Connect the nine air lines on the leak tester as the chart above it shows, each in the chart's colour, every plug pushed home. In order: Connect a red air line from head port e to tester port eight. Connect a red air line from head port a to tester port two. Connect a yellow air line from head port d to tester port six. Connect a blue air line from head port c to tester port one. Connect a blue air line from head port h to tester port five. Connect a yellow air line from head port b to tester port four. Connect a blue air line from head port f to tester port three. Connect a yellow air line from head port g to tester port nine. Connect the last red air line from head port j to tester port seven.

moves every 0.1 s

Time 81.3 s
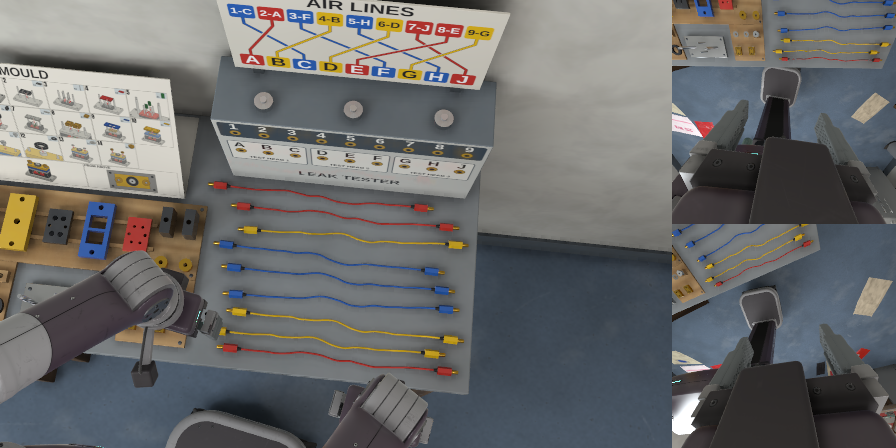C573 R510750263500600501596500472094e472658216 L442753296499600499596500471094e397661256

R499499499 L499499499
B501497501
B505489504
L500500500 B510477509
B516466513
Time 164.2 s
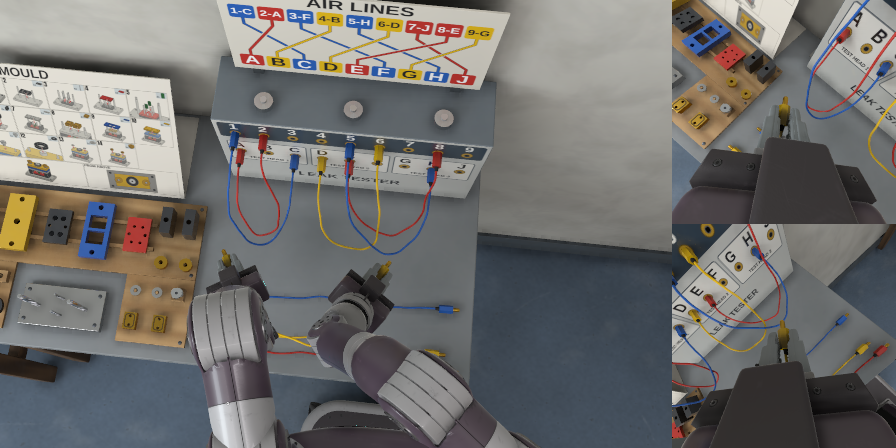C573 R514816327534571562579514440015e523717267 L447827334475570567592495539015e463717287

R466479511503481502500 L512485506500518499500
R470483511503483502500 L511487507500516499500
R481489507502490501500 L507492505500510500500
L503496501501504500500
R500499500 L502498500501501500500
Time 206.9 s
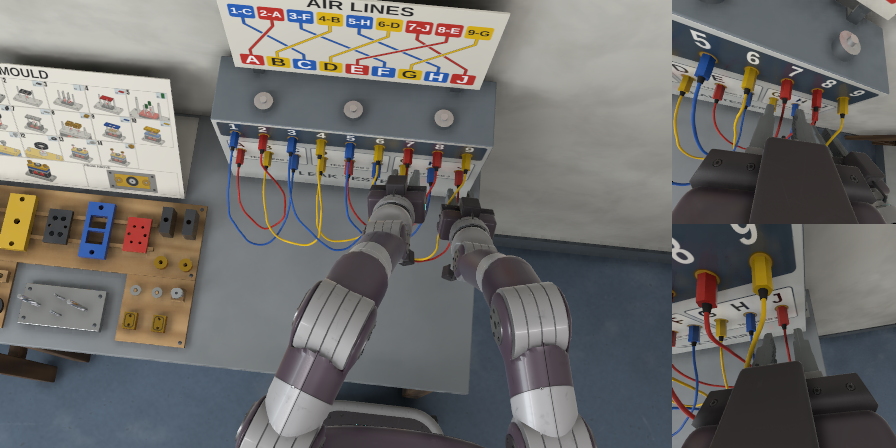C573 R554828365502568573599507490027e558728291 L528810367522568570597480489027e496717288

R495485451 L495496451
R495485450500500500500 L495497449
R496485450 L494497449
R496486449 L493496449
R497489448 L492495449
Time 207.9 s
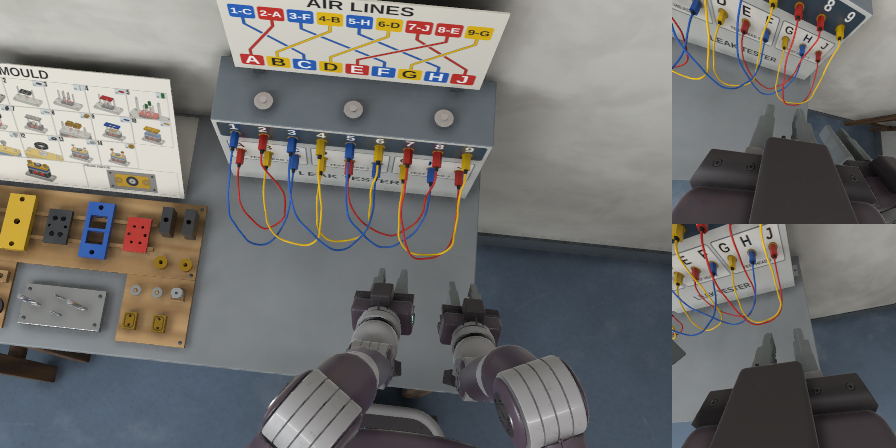C573 R552818320502568573599507490027e554711266 L521805322522568570597480489027e490703261

L500500500
hold
R500500499
hold
hold
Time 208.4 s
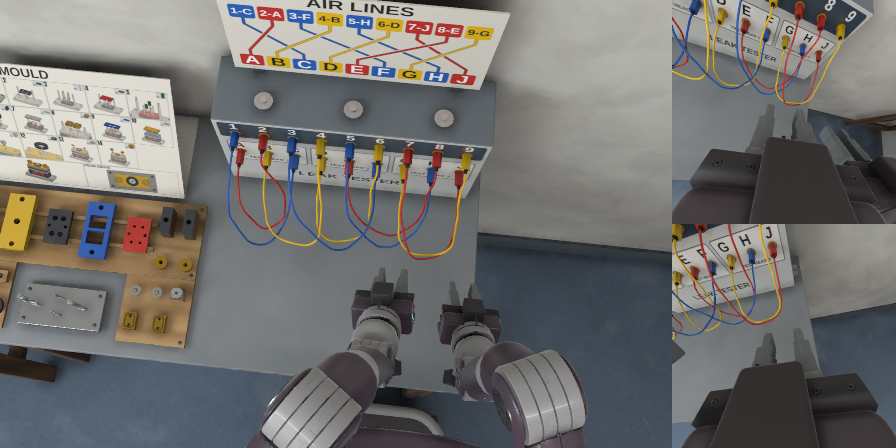C573 R552818320502568573599507490027e554711267 L521806323522568570597480489027e490703261

hold
hold
hold
hold
hold
hold
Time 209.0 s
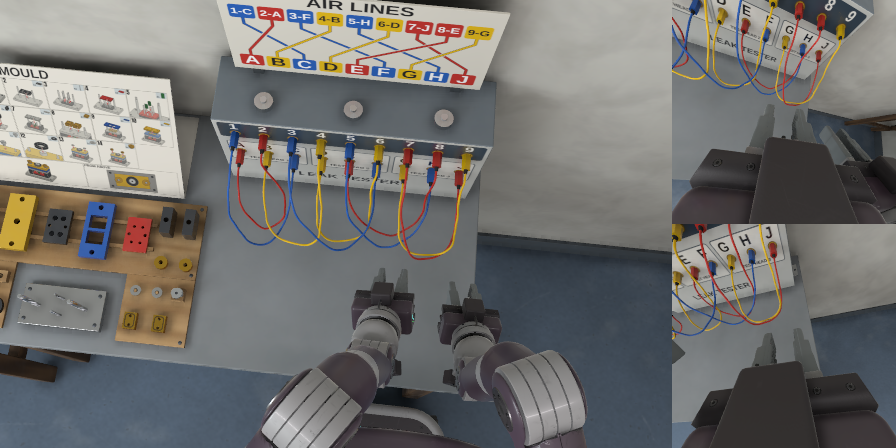C573 R552818320502568573599507490027e554711267 L521806323522568570597480489027e490703261

hold
hold
hold
hold
hold
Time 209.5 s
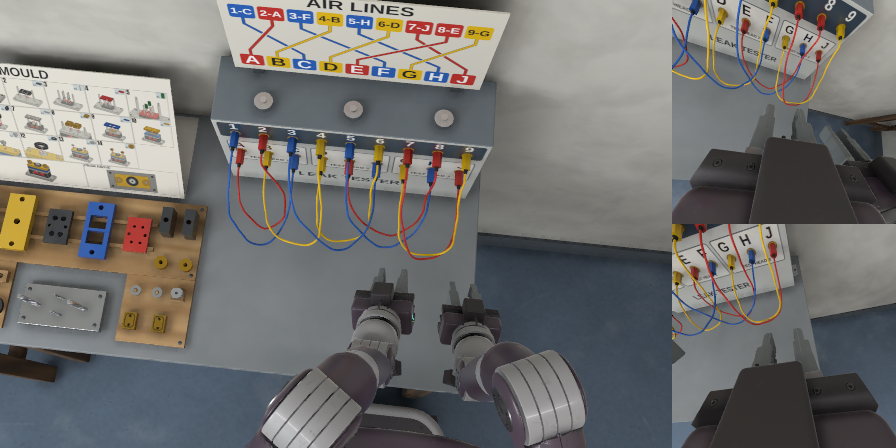C573 R552818320502568573599507490027e554711267 L521806323522568570597480489027e490703261

done
